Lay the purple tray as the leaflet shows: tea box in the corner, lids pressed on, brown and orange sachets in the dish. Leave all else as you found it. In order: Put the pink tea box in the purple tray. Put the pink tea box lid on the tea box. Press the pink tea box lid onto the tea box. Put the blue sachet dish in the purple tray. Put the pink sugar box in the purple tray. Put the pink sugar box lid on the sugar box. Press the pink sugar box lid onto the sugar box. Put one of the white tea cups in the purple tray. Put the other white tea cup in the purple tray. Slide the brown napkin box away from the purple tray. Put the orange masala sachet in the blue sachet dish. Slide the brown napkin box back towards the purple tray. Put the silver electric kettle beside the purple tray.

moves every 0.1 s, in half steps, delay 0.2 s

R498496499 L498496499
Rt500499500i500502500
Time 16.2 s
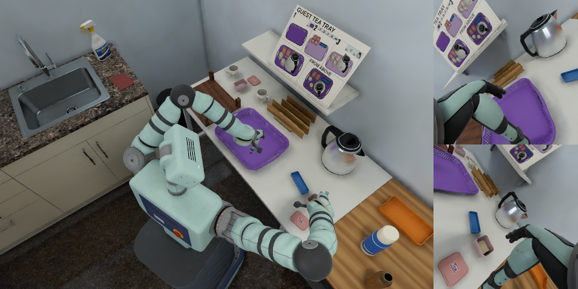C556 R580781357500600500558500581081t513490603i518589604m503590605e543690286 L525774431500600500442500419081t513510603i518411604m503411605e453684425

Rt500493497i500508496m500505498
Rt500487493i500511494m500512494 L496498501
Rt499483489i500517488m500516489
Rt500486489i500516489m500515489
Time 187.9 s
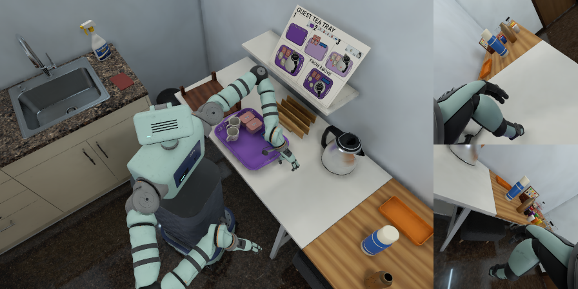C556 R504801321499600500598501482074t513510605i520607594m504585605e428747273 L561806418500600500417500556054t513494605i518427605m503428605e529730498

L524498516527526513500
L534498521539538518500
L539496526544546522500
L538496530549550525500
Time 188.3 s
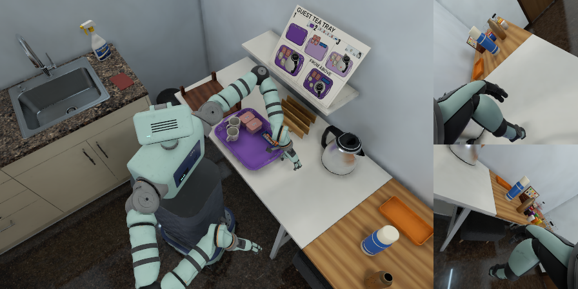C556 R504801321499600500598501482074t513510605i520607594m504585605e428747273 L565806422494599515427485566064t513499605i518422605m503422605e530729496

L538496530549550525500
L538496530549550525500
L536498531551552524500
L536498531551552522500
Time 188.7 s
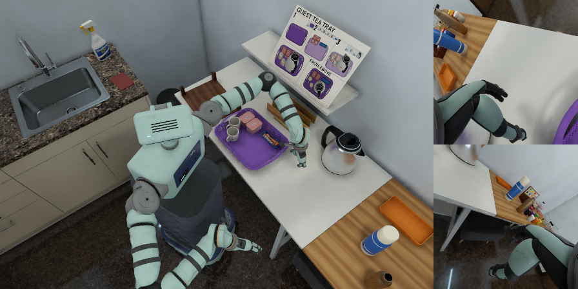C556 R504801321499600500598501482074t513510605i520607594m504585605e428747273 L574805429490584552460448576066t513500605i518421605m503422605e537730486

L536500531551550522500
L535500533551550522500
L536500535551552522500
L536502537551552524500
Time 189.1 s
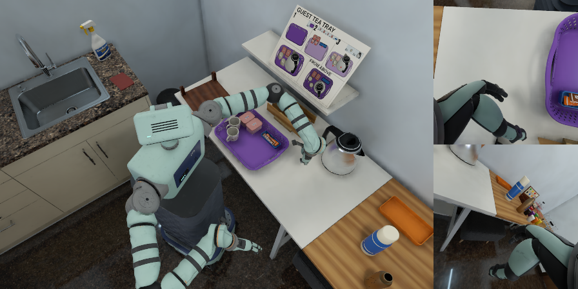C556 R504801321499600500598501482074t513510605i520607594m504585605e428747273 L583805437503558582500418558066t513500605i518421605m503422605e544734472

L534502538553552522500
L534500538553552522500
L532500538551552522500
L533502540551552522500
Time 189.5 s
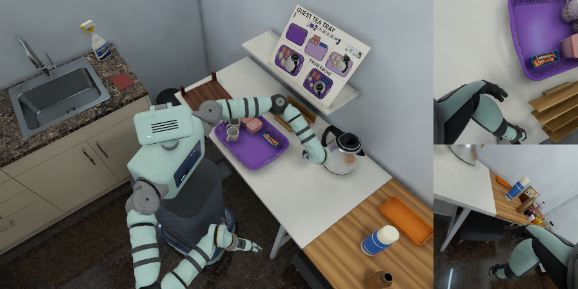C556 R504801320499600500598501482074t513510605i520607594m504585605e428747273 L593805445530527592531407518066t513500605i518421605m503422605e547739459

L533500540551552522500
L534500542551550522500
L531500541548548521500
L527500536544544520500
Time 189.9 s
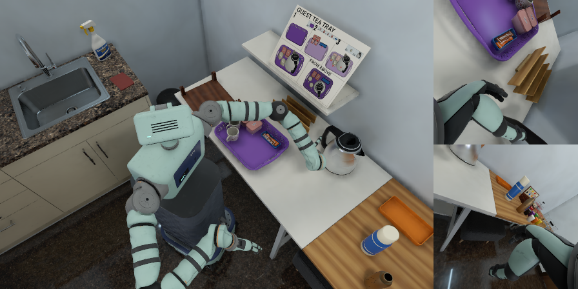C556 R504801320499600500598501482074t513510605i520607594m504585605e428747273 L602804454560502580545417468066t513500605i518421605m503422605e547745455

L520498525531534514500
L512498517519522509500
hold
L499496502502502501500
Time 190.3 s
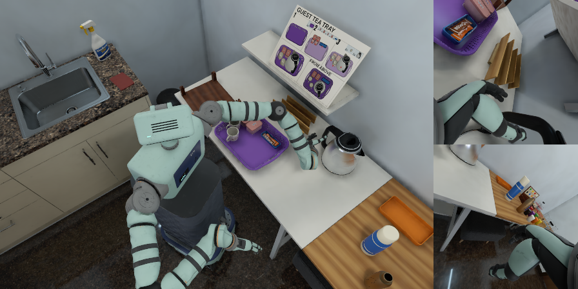C556 R504801321499600500598501482074t513510605i520607594m504585605e428747273 L608804459581492558541436435066t513500605i518421605m503422605e546749458

hold
hold
hold
L509496508
L521496515
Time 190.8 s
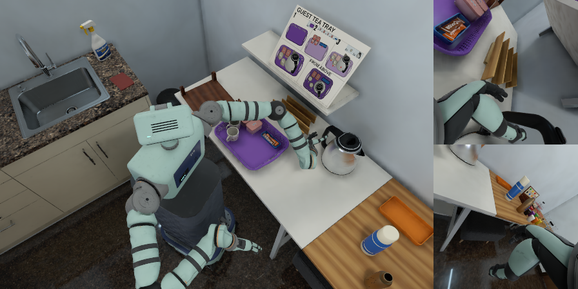C556 R504801320499600500598501482074t513510605i520607594m504585605e428747273 L609804460582492556540439432066t513500605i518421605m503422605e546749459

L530496518499502498500
L536494523
L532492522
L527492519
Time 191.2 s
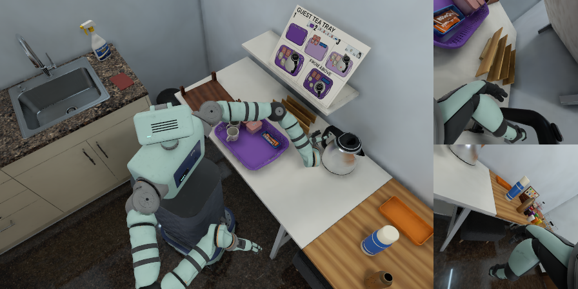C556 R504801321499600500598501482074t513510605i520607594m504585605e428747273 L615804463582491556540438432066t513500605i518421605m503422605e546750459

L522494516
L517494514
L509494508
hold
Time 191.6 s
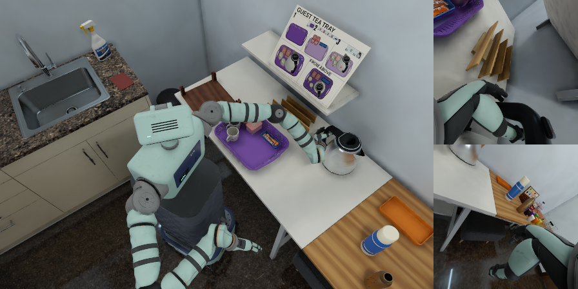C556 R504801321499600500598501482074t513510605i520607594m504585605e428747273 L621803467583491556539438432066t513500605i518421605m503422605e546752457

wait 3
Lt500495500i500505500m500505500
hold
Lt500495500i500505500m500505500
Lt500495500i500505500m500505500
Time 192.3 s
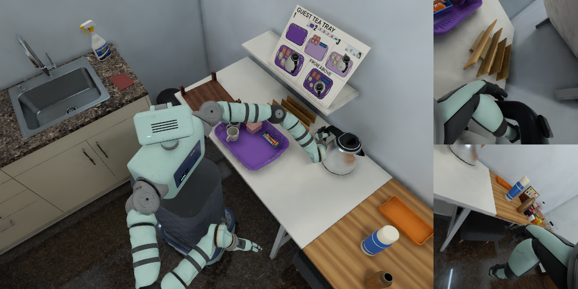C556 R504801321499600500598501482074t513510605i520607594m504585605e428747273 L622803468583491556539438432064t513499605i518422605m503423605e546753457

Lt500496500i500505500m500505500
Lt500496500i500505500m500505500
Lt500496500i500505500m500505500
Lt500496500i500505500m500505500
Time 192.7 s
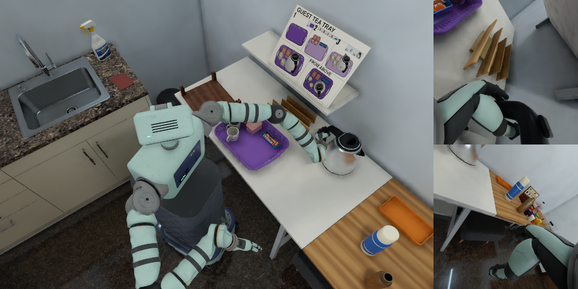C556 R504801321499600500598501482074t513510605i520607594m504585605e428747273 L622803468583491556539438432051t513493605i518429605m504429605e546753457

Lt500496500i500505500m500505500
Lt500496500i500505500m500505500
Lt500496500i500505500m500505500
Lt500496500i500505500m500505500
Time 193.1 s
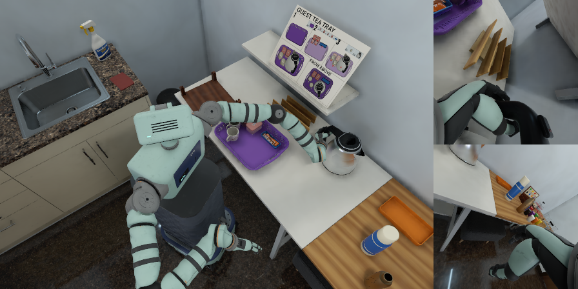C556 R504801321499600500598501482074t513510605i520607594m504585605e428747273 L622803468583491556539438432041t513489605i518435605m504435605e546753457

Lt500496500i500505500m500505500
Lt500495500i500505500m500505500
Lt500501500i500505500m500505500
Lt500501500i500505500m500506500
